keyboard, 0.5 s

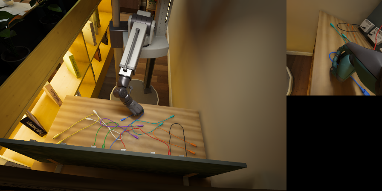R 48 905 509, 11 98 17, 84 1 -55, 0, tips 17 40 102, 21 51 102, 7 32 76, -9 29 69, -17 30 59. Base. Camera 899, 8 81 58, 100 -9 0

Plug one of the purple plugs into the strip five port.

> d9 q1 middle 0 1 -4 ring 0 0 -4 little 0 0 -2
